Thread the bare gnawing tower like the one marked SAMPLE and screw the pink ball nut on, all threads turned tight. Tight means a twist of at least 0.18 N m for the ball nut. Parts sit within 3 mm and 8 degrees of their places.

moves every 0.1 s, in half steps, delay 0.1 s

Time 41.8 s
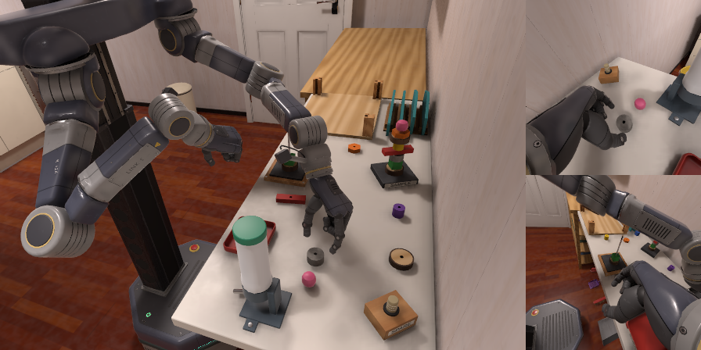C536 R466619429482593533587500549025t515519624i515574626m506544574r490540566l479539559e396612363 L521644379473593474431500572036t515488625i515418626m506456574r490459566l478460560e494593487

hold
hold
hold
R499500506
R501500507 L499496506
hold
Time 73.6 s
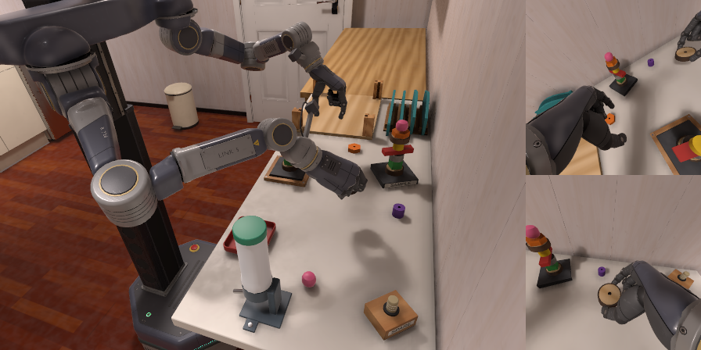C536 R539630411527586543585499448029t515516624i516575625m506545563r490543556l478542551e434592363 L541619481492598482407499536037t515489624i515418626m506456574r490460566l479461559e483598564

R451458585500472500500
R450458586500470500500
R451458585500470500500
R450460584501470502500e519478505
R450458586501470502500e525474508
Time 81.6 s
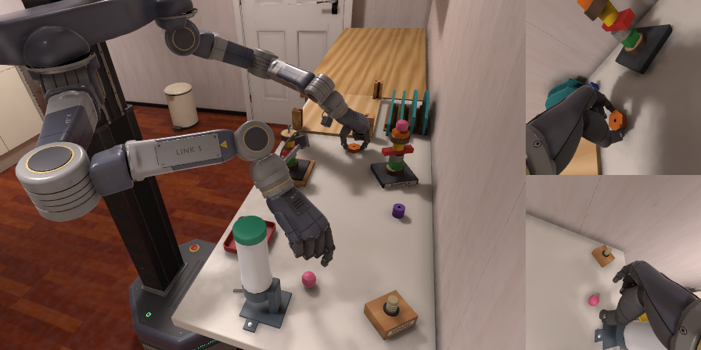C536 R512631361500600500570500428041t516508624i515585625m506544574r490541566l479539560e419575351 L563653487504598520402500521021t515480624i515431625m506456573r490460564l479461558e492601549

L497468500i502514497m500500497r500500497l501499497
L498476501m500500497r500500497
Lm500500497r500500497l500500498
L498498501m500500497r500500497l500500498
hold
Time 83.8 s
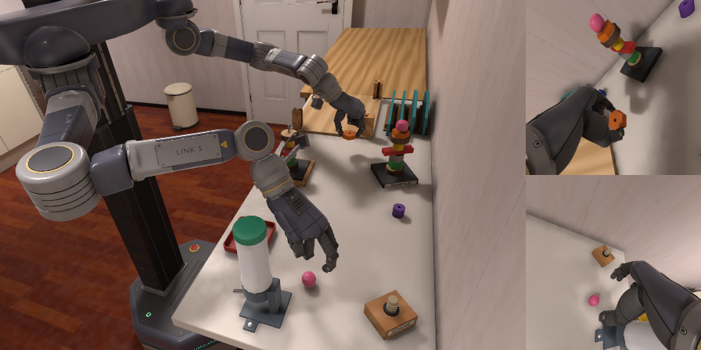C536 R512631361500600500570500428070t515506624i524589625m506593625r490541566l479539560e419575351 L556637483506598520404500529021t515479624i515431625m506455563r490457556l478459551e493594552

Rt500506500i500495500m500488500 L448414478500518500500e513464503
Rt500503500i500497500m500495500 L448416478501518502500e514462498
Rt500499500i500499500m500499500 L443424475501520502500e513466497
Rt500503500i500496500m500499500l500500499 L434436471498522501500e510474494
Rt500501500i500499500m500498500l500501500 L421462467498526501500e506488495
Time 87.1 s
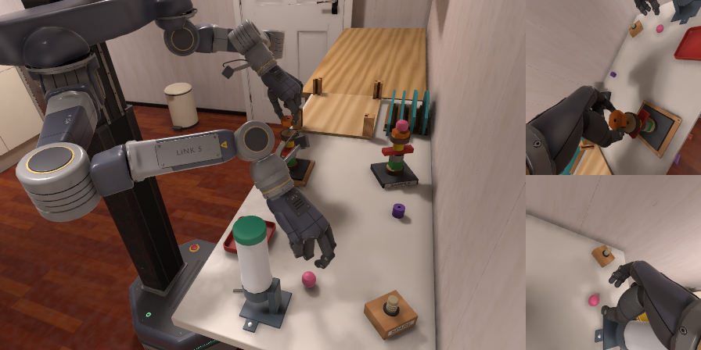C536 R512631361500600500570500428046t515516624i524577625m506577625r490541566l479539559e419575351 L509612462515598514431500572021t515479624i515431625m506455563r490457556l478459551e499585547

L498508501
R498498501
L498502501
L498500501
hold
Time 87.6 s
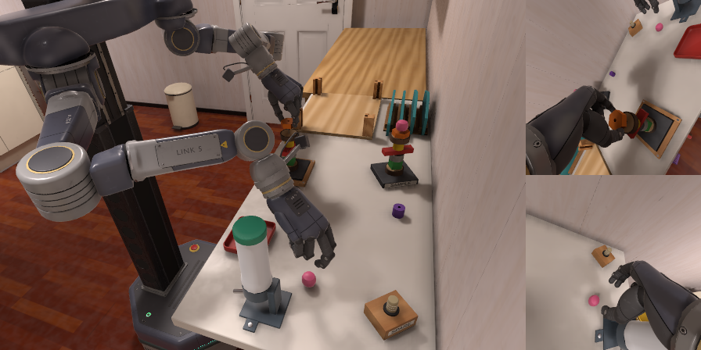C536 R512631361500600500570500428046t515516624i524577625m506577625r490541566l479539559e419575351 L509614462515598514431500572021t515479624i515431625m506455563r490457556l478459551e499586548

L498500501
L498514501
L498528501
L498526501
L497518503
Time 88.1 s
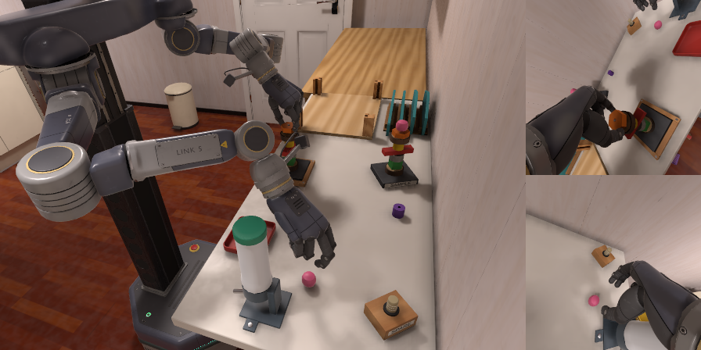C536 R512631361500600500570500428046t515516624i524577625m506577625r490541566l479539559e419575351 L509618462515598514431500572021t515479624i515431625m506455563r490457556l478459551e498588548

hold
hold
hold
R498538501t500505500i500495500m500495500 Lt501492499i501507499
R498576501e505538509 Lt501500500i500501500
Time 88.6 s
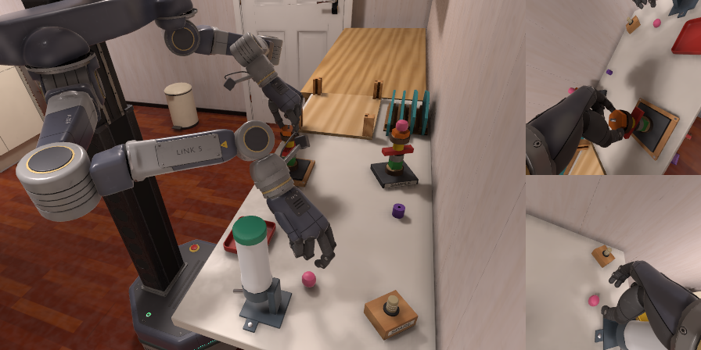C536 R512632361500600500570500428046t515516624i524577625m506577625r490541566l479539559e419575351 L509619462515598514431500572021t515479624i515431626m506455563r490457556l478459551e497590549

R498584501t500505500i500495500m500495500e506540510 L500496500t500502500i500499500
R498568501t500504500i500495500m500495500e502534509 L499494498t500503500i500498500
R497550503t500504500i500495500m500495500e504526507 L496482498t499503500i500496500
R497532503t500504500i500495500m500495500 L492468496t500505500i500493500m500501503r500501502l500501502
R498516501t500504500i500495500m500495500 L490462498t500503500m500500506r500504503l500501504e513476484
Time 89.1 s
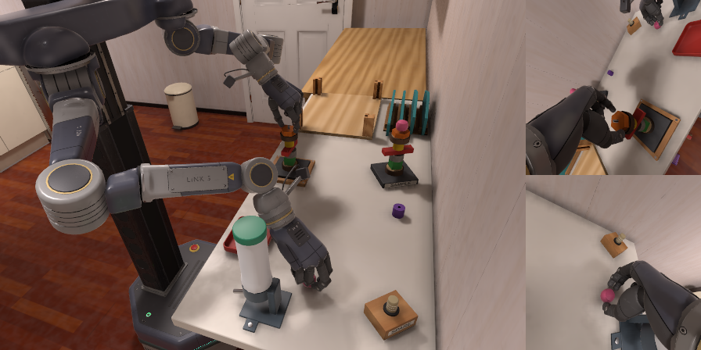C536 R512651361500600500570500428030t515523624i524568625m506568625r490541566l479539559e420584353 L509617461515598514431500572026t515482625i515427626m506455563r490457556l478459551e498588548

Rt500504500i500495500m500495500 L492466496t500501500m500500506r500501505l500501503e513474487
R498500501t500501500i500497500m500495500 L496478498m500500506r500501503l501501505
Rt500502500i500499500m500499500 L497492500m500501505r500499505l501501504
R497498503t500508498i499497499m500498499r500500499l500500499 Lm500501504l501501504
R497492503t501514497i499495498m500496498r500500497l500500498 Ll500500502
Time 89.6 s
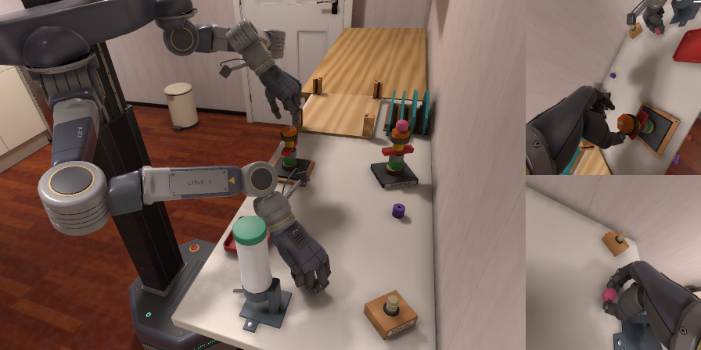C536 R512652361500600500570500428025t515524625i524565626m506564626r490541566l479539559e420585354 L508611461515598514431500572030t515484625i515422626m506456572r490459563l479461558e500584546

R498478501t501516496i499493498m500494497l500500497 Lr500500502
R500468500t501514496r500500497 Lm500500501
R498478501t501514496i499491498m499493497r500500497l501501497
Lr500501501
Rr500500497l501501498
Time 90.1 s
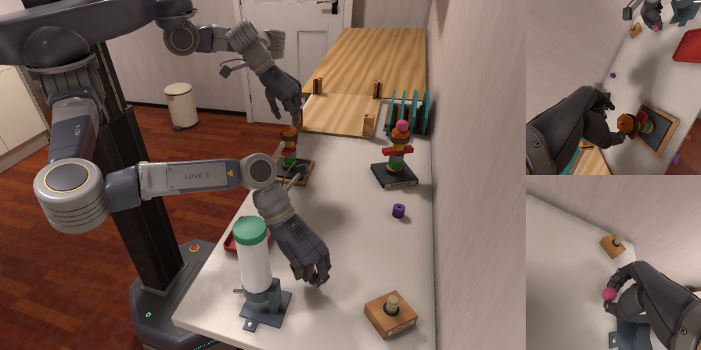C536 R512648361500600500570500428023t515527624i524565626m506564625r490541561l479540555e420583353 L508611461515598514431500572030t515484625i515422626m506457574r490459565l478461559e500584546

Rm500493498r500500497l500500498
R498496504 L499500506
R498484517500494500500r499501497l500500498 L502502522
R498468535500484500500 L506504542
R498448557500476500500e503472495 L512506571
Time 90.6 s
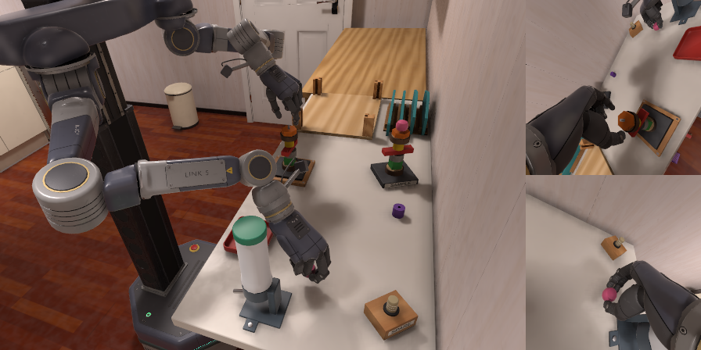C536 R512646363500600500572500431022t515527624i524564626m506563625r490541558l479540552e420583353 L509611463515598514431500572030t515484625i515422626m506457574r490460566l478461559e499585548

R496434573500468500500r500501499l500501499e505460493 L516510594
R498428582500464500500 L518512602
R498428582500464500500 L518512602e409520591
R498430582501464502500 L519512601e402516582
R497430581501464502500 L519512601e397516567
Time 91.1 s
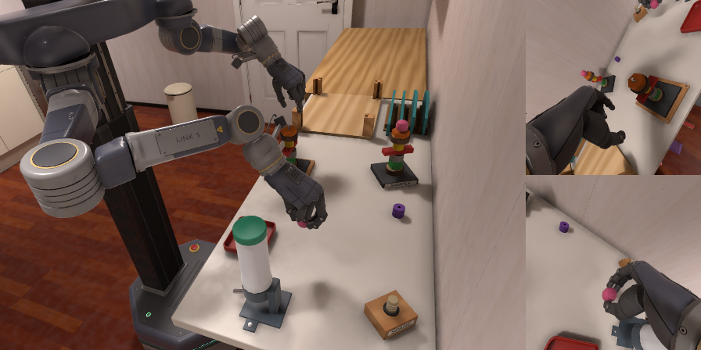C536 R512628383500600500590500456022t515527624i524564626m506563625r490542556l478541551e421574352 L513615489515598514431500572030t515484625i515422626m506457574r490460566l478461559e480590571

R497428581500466500500 L521512603502498499500e397518555
R497430581500466500500 L521512603e400516542
R498442582502464499500 L519512601e408512530
R498458582502462499500 L518510597e421508521
R498478582500462500500 L513508578e442506512
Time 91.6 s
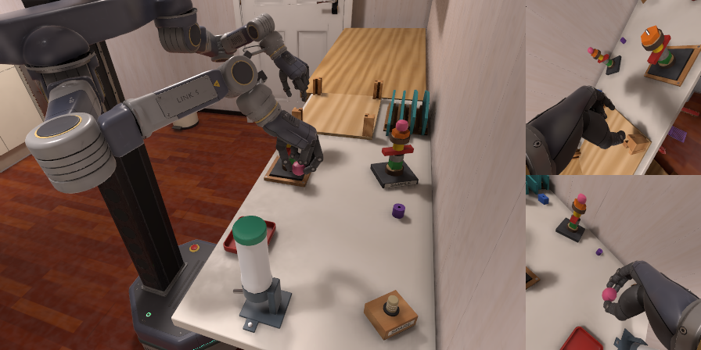C536 R512610408500600500600500492022t515527624i524564626m506563625r490542556l478541551e429564354 L519618519515598514430500572030t515484625i515422626m506457574r490460566l478461559e448595587

R498492582500464500500 L508506553e464506504
R498498582501464502500 L505502527e486502502
R497500581501464502500t502515496r500501499l500501500 Le498498501
R497500581502464499500
R495500582502462499500
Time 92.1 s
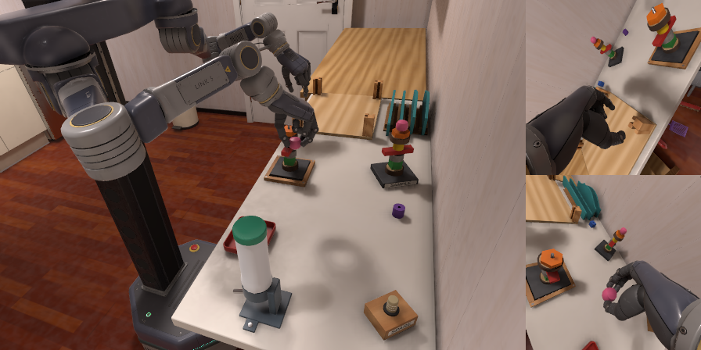C536 R512609428500600499597501523022t515527624i524564626m506563625r490542556l478542551e437564359 L521619526515598514430500572030t515484625i515422626m506457574r490460566l478461559e443596587

R497498583502462499500
R498498582500464500500e544504537
R497500581500464500500e541500536
R496500576502466499500e539502538
R496498564502472499500
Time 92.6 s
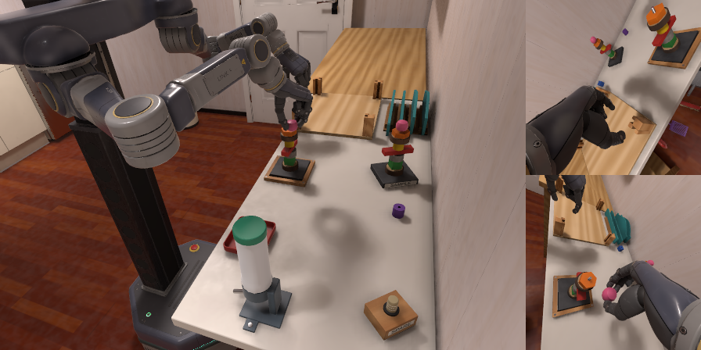C536 R511609453500600500582500558022t515527624i524564626m506563625r490543556l478542551e450566370 L521619526515598515430500572030t515484625i515422626m506457574r490460566l478461559e443596587

R497496544500480500500 L496498498
R497498521500490500500
hold
hold
hold
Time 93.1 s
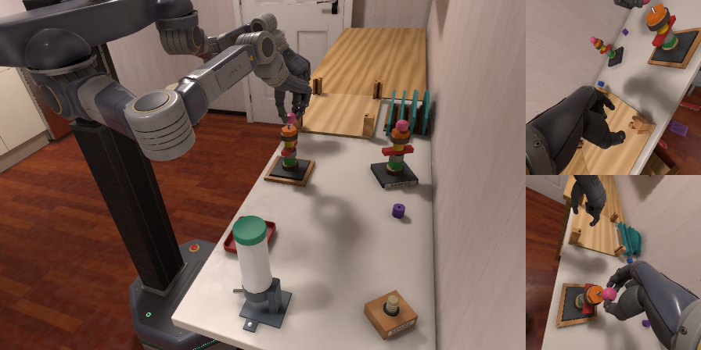C536 R511609459500600499576500565022t515527624i524564626m506563625r490543556l478542551e453566374 L521619526515598515430500572030t515484625i515422626m506457574r490460566l478461559e443597588

hold
hold
hold
R497498497
hold
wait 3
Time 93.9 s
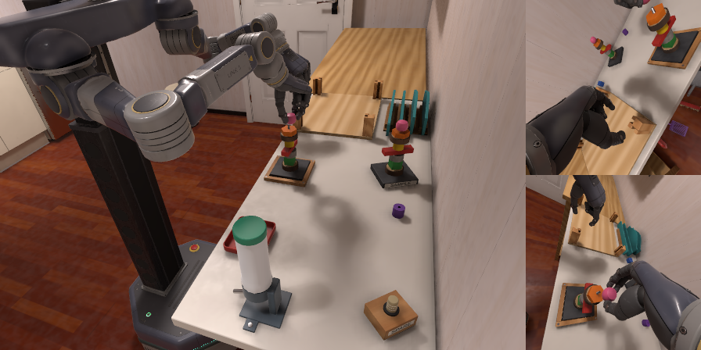C536 R511609459500600500576500565022t515527624i524564626m506563625r490543556l478542551e453567374 L521619526515598515430500572030t515484625i515422626m506457574r490460566l478461559e443597588

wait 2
Rt503514497i498491497
hold
R495500504
R490504513
R488506517
R492506512t501516496m500495498
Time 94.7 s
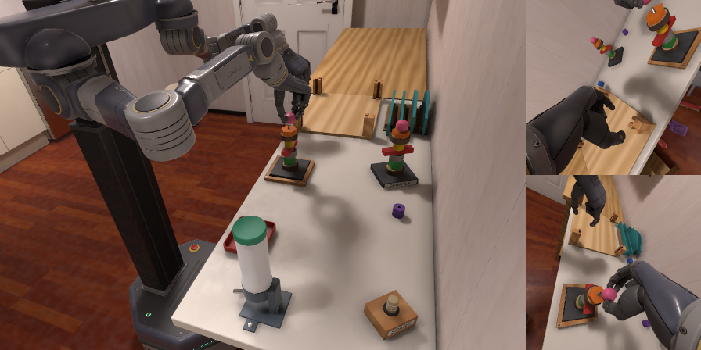C536 R511609460500600500576500565023t516526624i524564625m506562625r490543556l478542551e454567375 L521619526515598515430500572030t515484625i515422626m506457574r490460566l478461559e443597588

R494506505
R496506501
R497508500
R499508498
R497506500
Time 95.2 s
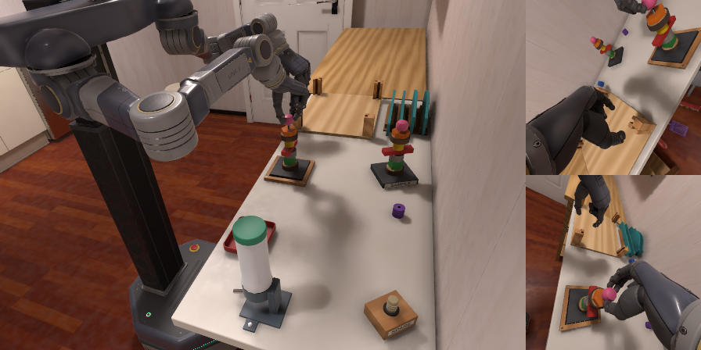C536 R510611462500600500576500565022t516526624i524564625m506563625r490543556l478542551e454568375 L521619526515598515430500572030t515484625i515422626m506457574r490460566l478461559e443597588

R496504498
Rt500515496
hold
hold
R497504500500502500500
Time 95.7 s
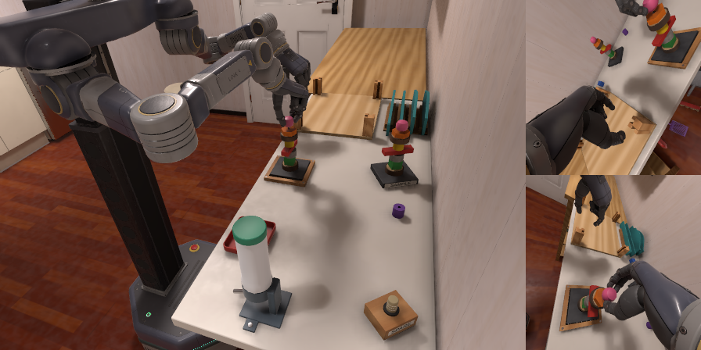C536 R510613462500600500576500565022t515526624i524564625m506563625r490543556l478542551e454568375 L521619526515598515430500572030t515484625i515422626m506457574r490460566l478461559e443597588

R499510498500506500500
R497508497500526500500
R496502498500548500500
R496502498500574500500e524506535
R495502497500596500500
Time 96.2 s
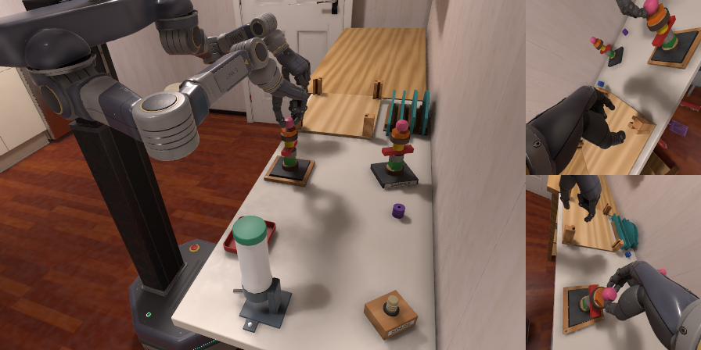C536 R510614462500600500587500550022t514526624i524564625m506563625r490543556l478542551e455567377 L521619526515598515430500572030t515484625i515422626m506457574r490460566l478461559e443597588

R495502497500608500500e546488577
R496502498498608501500e547474591
R496500498497608500500e542480600
R494502499497608500500e534476600
R494502499498608501500e524454600
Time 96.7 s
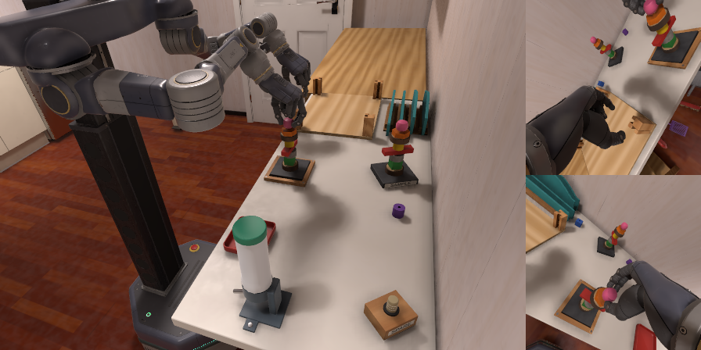C536 R509614462500600500591501458022t514526624i524564625m506563625r490543556l478542551e466565397 L521619526515598515430500572030t515484625i515422626m506457574r490460566l478461559e443597588

R494502499498604501500t504514497m500493497e513438596
R494500499499588498500e504450580
R494500499499564498500e500470560
R497500500500534500500
R497500500501512502500
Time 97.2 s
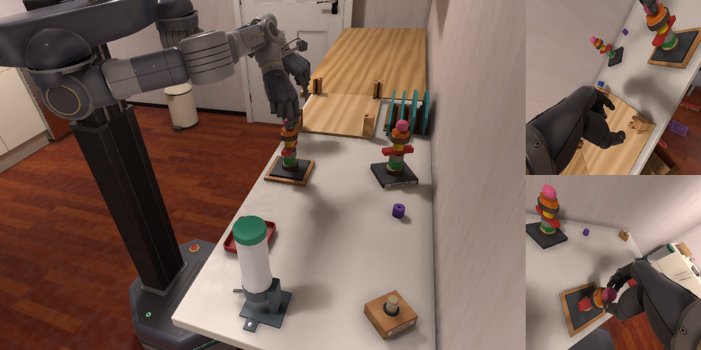C536 R509614462500600500529500404022t515526624i524564625m506563625r490543556l478542551e469553418 L521619526515598515430500572030t515484625i515422626m506457574r490460566l478461559e443597588

hold
R497500500500500500500
Rt502512497i499494498m500496498
R498500501500498500500t501504499i500498499m500498499e498490504
R500498503500492500500t500499500i500501500m500501500e497480505
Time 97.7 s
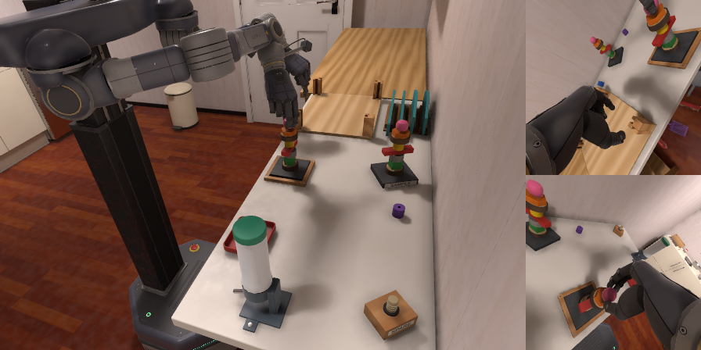C536 R509614462500600500524500403023t515526624i524564625m506563625r490543556l478542551e469553420 L521619526515598515430500572030t515484625i515422626m506457574r490460566l478461559e443597588

R498498501500474500500t500497500i500502500m500502500e494474490
R500500500500452500500t500496500i500503500m500503500
R499500498500426500500t500495500i500503500m500504500e488472445
R497498497502408499500t500497500i500504500m500506500r500498504l501498502
R496496498502400499500t500499500m500506500r500499504l500499502
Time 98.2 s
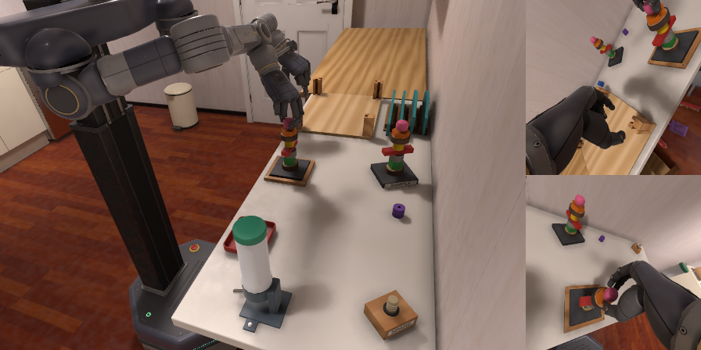C536 R510614463500600500571500429033t515521624i524569625m506569625r490542557l478542551e466545409 L521619527515598515430500572030t515484625i515422626m506457574r490460566l478461559e443597588

R496498498500398500500i500502500m500503500r500498507l501498506
R497498497500396500500l500499503e467502405
R499500498500398500500t500501500r500500504
R497498500502404499500r500500502l500499503e462518417
R497498500503408500500r500500502l501499503
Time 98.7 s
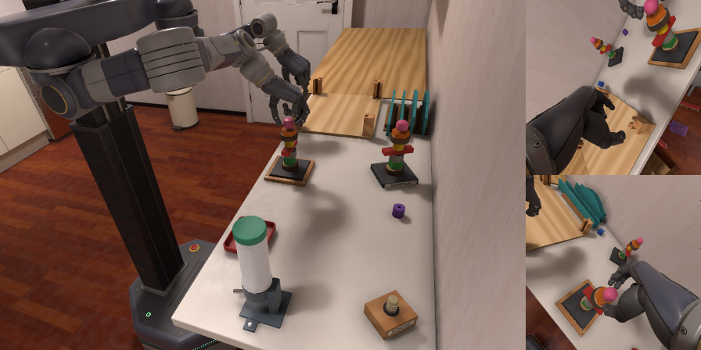C536 R509614463500600499599500517035t515521624i524571625m506572625r490541564l478539556e458546385 L521619526515598515430500572030t515484625i515422626m506457574r490460566l478461559e443597587

R499498498503416500500r500500502e472532445
R500498497502422499500l500500501
R499500498500426500500r500500501
R499500498500426500500e501558489
R499500498500424500500e506556498
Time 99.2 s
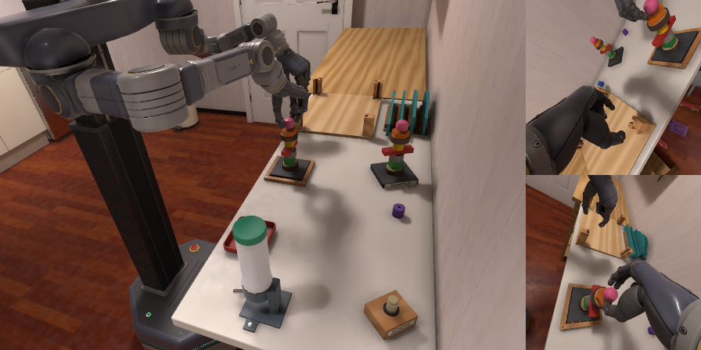C536 R509614463500600500567501575035t515522624i524571625m506572625r490540566l478539559e453555376 L521619526515598515430500572030t515484625i515422626m506457574r490460566l478461559e443597587

R499500498500420500500
R497500500500412500500
R496500498500404500500e538540555
R499498498502398499500
R498496501502396499500e547504594
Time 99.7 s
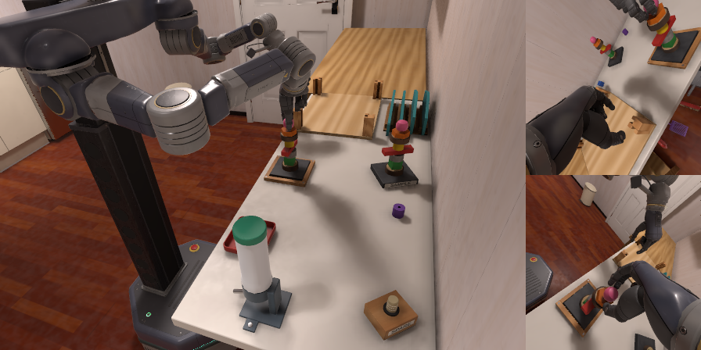C536 R509614462499600500491500600035t515522624i524571625m506572625r490540566l478539559e459569382 L521620526515598515430500572030t515484625i515422626m506457574r490460566l478461559e443597587

R497498500499396498500
R496500498499400498500
R496500498499418498500
R496498498499442498500
R497498497499470498500
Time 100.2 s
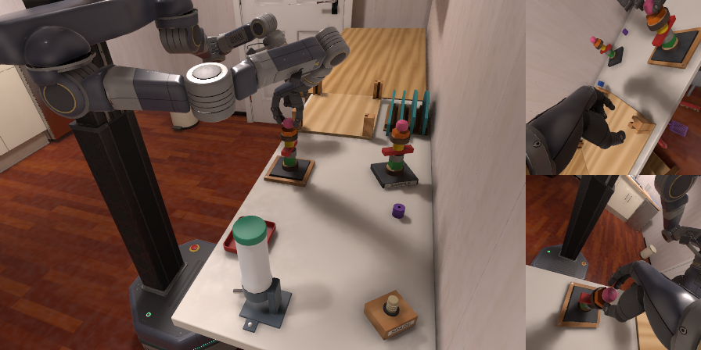C536 R509614463500600501416499555035t515522624i524571625m506572625r490540566l478539559e470567412 L521619527515598515430500572030t515484625i515422626m506457574r490460566l478461559e443596587

R497498497499490498500
hold
hold
R499500498500502500500t500505500i500495500m500495500
R499500498500504500500
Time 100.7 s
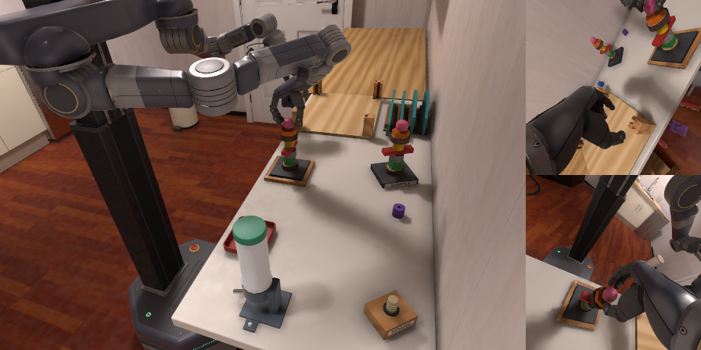C536 R509614463500600500414500551035t515522624i524571625m506572625r490540566l478539559e470567414 L521619526515598515431500572030t515484625i515422626m506457574r490460566l478461559e443596587

R497500500500504500500
R496498498500506500500t500504500i499495500m500495500
R496498498500508500500t500501500i499500500
R496498498500512500500t500499500m500495500e500496487
R496498498500528500500t501507498i499496499m500498499r500500499
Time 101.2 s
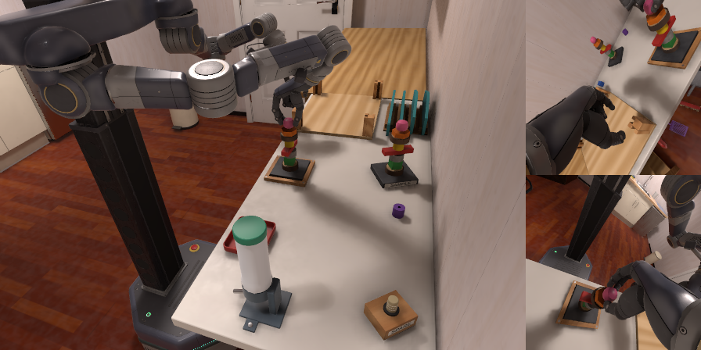C536 R509614463499600500417499556025t514526625i524567626m506565625r490540566l478539559e470567413 L521619526515598515430500572030t515484625i515422626m506457574r490460566l478461559e443596587

R497498497499550498500t502516496i499492498m500495498r500500497l501501498
R497500497499576498500t502518495i499491498m500494497l501501497e476510408
R497500497502598499500t503516496r500500497
R497498497502608499500t503517495i499491497m499493497r500500497l501500498e454504392
R497498500502608499500t503519494i499489497m499491496r500500497l500500498
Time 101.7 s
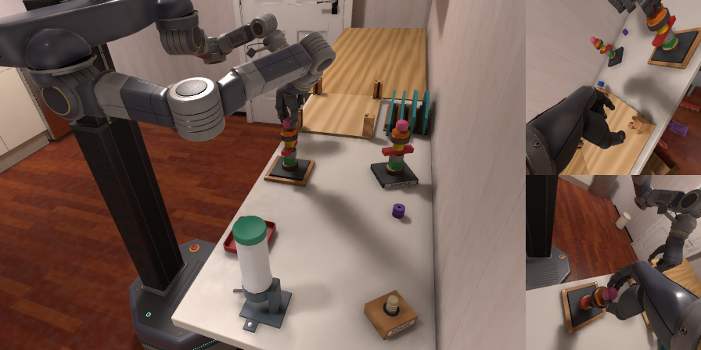C536 R510614462500600499469501595022t514528624i524566625m507565625r490540563l479540556e464569393 L521619526515598515430500572030t515484625i515422626m506457574r490460566l478461559e443597588

R497498500502602499500t503520494r500500497l500500498e457476427
R497498500502594499500r500500497l500500498e463440450
R497498500502584499500t503513496i498493498m500495498l500501498
R497498500503576500500r500501497l500501498
R497498500501574502500l500501498e492418512
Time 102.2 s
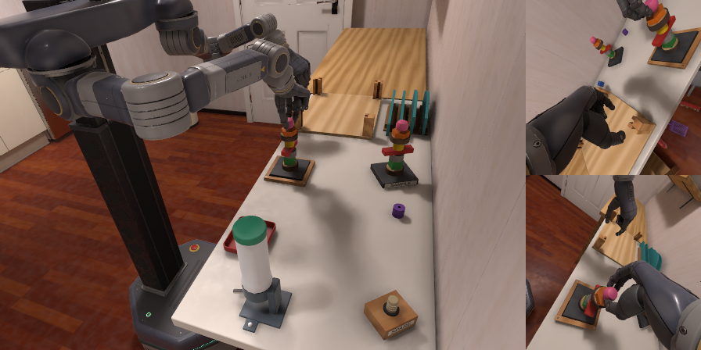C536 R509614462500600500558500581022t514528624i524565625m506565625r490541558l479540553e453555375 L521619526515598515430500572030t515484625i515422626m506457574r490460566l478461559e443597588

R497498500500572500500e499426524
R497498500500572500500i499492498r499501499l500501499e509458529
R497498500500574500500
R497498500500582500500t503516496i499491498m500493498r499501499
R497498500500594500500t503518495i498490497m500492497r500501499e532474572
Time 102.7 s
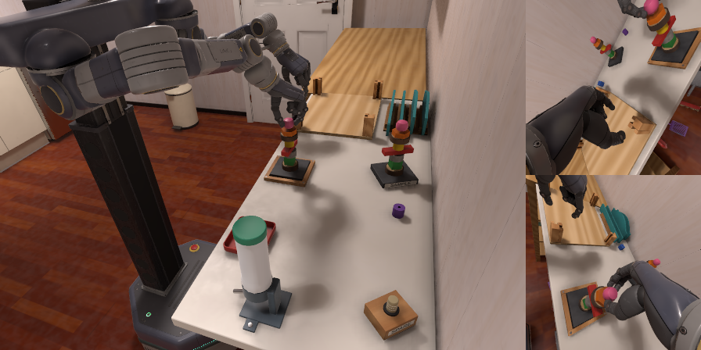C536 R509614462500600499595500533022t515528624i524566625m506565625r490542556l478541551e454543382 L521619526515598515430500572030t515484625i515422626m506457574r490460566l478461559e443597588

R498498501500602500500t503520494i498489497
R500498500500608500500e538494599
R500498500500612500500r500501500
R499498498500612500500t504520494e532518601
R497498500498602501500
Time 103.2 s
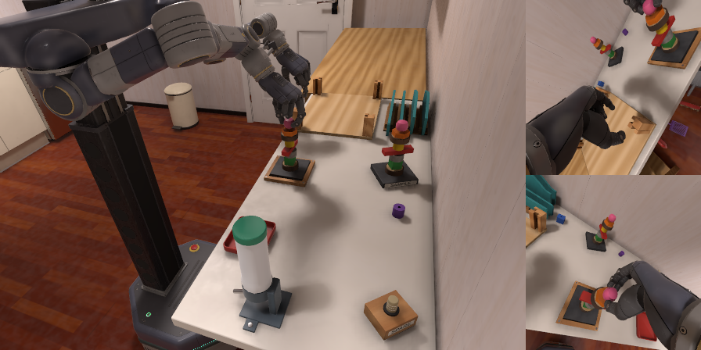C536 R510614463500600501580500440022t514528624i523565625m506565625r490543556l478542551e463540404 L521619526515598515430500572030t515484625i515422626m506457574r490460566l478461559e443597588

R496498498498582501500
R494498499498556501500
R494498499501528502500
Rt504518495i499490497
Rt504514497i499492498m500495498
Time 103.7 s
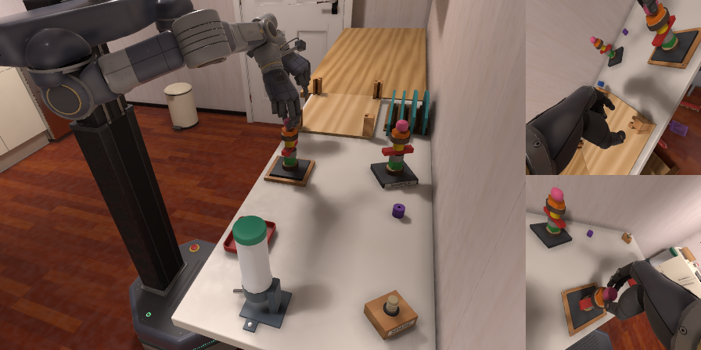C536 R509614463500600500538500408022t514528624i524565625m506565625r490543556l478542551e467546419 L521619526515598515430500572030t515484625i515422626m506457574r490460566l478461559e443597587

hold
hold
Rt503512497i499493498
R499500498500494500500t501505499i499497499m500498499e498494501
R499500498500474500500t500499500i500501500m500501500e495486488
R499500498500452500500t500498500i500502500m500502500
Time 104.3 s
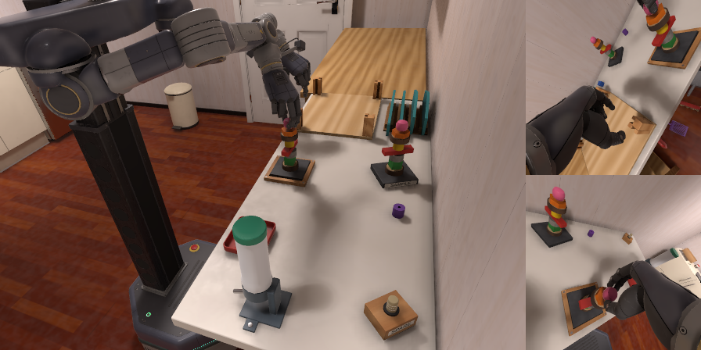C536 R509614463500600500542500409023t515527624i524566625m506565625r490543556l478542551e467545419 L521619526515598515430500572030t515484625i515422626m506457574r490460566l478461559e443597588

R499500498500428500500t500497500i500503500m500503500
R497500497500410500500t500496500i500504500m500504500e479474429
R496498498500402500500t500496500i500504500m500504500r500498503l500499503
R494498499500400500500i500503500r500497504e474506407
R494498499502402499500t500499500m500502500r500498507l501498506
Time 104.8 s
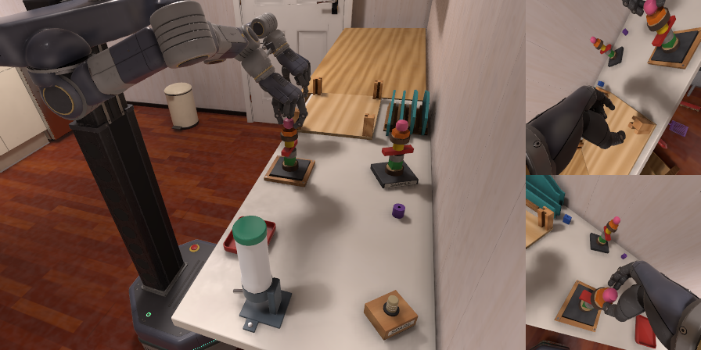C536 R510614463499600499596500473034t515522625i524571625m506571625r490541559l478541553e462540398 L521619526515598515430500572030t515484625i515422626m506457574r490460566l478461559e443597588

R496500498503402500500
R499500498503408500500r500500504l500500503
R499498498502414499500r500500502l500500502
R497498500502420499500r500500502l500500502e477536451
R497498500500424500500r500500502
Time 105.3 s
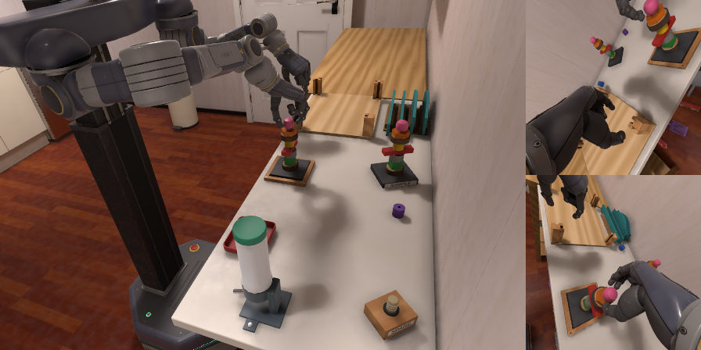C536 R509614463500600500588500547035t515521625i524572625m506572625r490540564l478540558e455547380 L521619526515598515430500572030t515484625i515422626m506457574r490460566l478461559e443597587

R499498498500426500500
R497500497500426500500e504558492
R497500497500424500500
R497500500502418499500e521558522
R497500500502410499500
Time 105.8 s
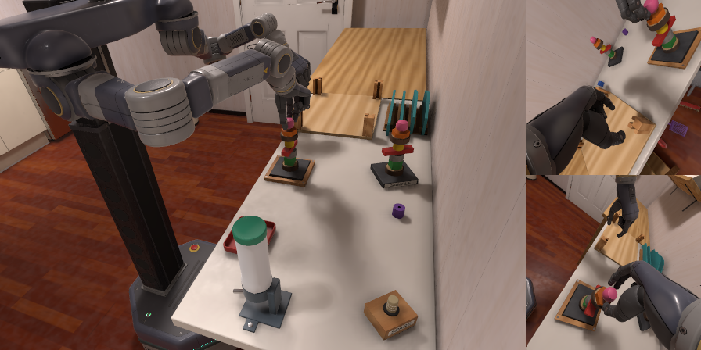C536 R510614462499600500537500593035t515521625i524572625m506572625r490540566l478539559e454561376 L521619526515598515430500572030t515484625i515422626m506457574r490460566l478461559e443597588

R497500500499404498500
R497500500499400498500e548514582
R497498500500400500500
R497498500500400500500
R496498498499406498500e534482612
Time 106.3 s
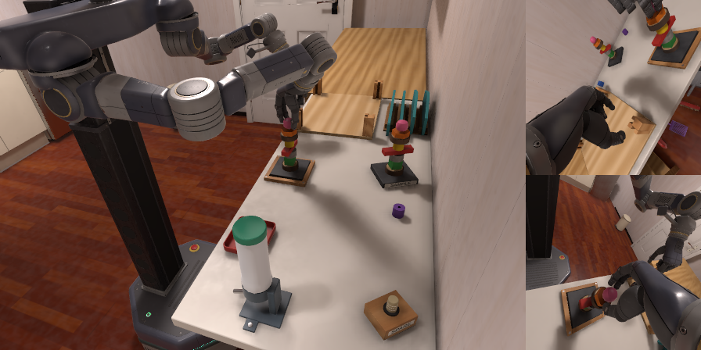C536 R510614463499600500449499586035t515521625i524572625m506572625r490540566l478539559e465569393 L521619526515598515430500572030t515484625i515422626m506457574r490460566l478461559e444597588

R497498497499424498500
R497498497499448498500
R496500495499474498500
hold
R497500497
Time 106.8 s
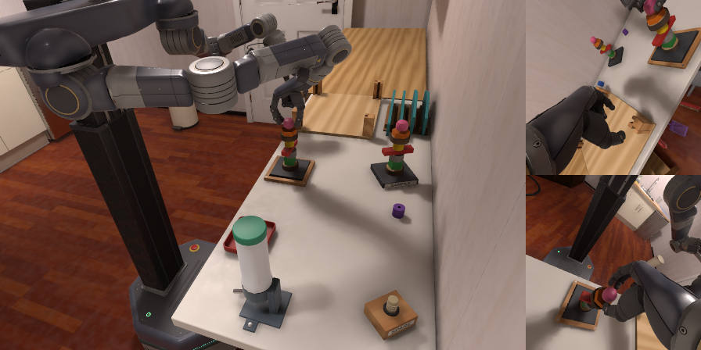C536 R509614463500600500414500550035t515521625i524572625m506572625r490540566l478539559e470566414 L521619526515598515430500572030t515484625i515422626m506457574r490460566l478461559e443597588

hold
Rt500506500i500495500m500495500
R497498500500502500500
R496498498500504500500i500495500
R497498497500506500500t500505500i500495500m500495500
